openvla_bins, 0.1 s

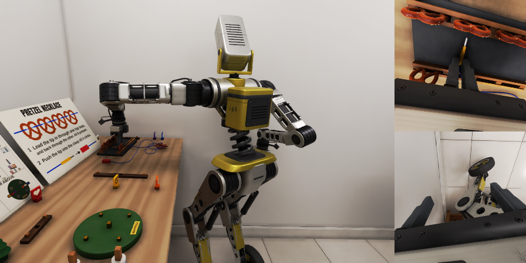R 378 214 1302, -2 96 28, 27 27 -92, 110. L -411 76 1154, -4 96 27, 5 -27 96, 7. Base. Camera 1208, 4 -96 -27

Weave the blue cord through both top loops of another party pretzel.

128 128 128 128 128 128 255 129 122 127 128 128 128 0 128 128 128
